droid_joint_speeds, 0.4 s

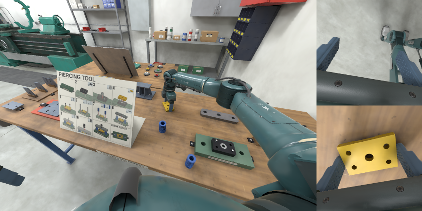R joints 81 22 -90 51 -94 82 -62, 609 -197 14, 0 0 -100, -100 -3 0, 86. L joints 102 101 -94 134 -86 97 -146, 272 389 134, 0 0 -100, 0 -100 0, 97. Torso joints 418. Base. Head -13 41. Camera 111 -18 474, 73 -16 -66, -22 -98 0

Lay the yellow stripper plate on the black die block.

[0.11, 0.10, 0.02, 0.25, 0.03, 0.12, 0.04, 0.32, 0.00, 0.01, 0.00, 0.01, 0.00, 0.00, 0.00, 0.12, 0.000, 0.000, 0.000, 0.000, 0.00, 0.00]
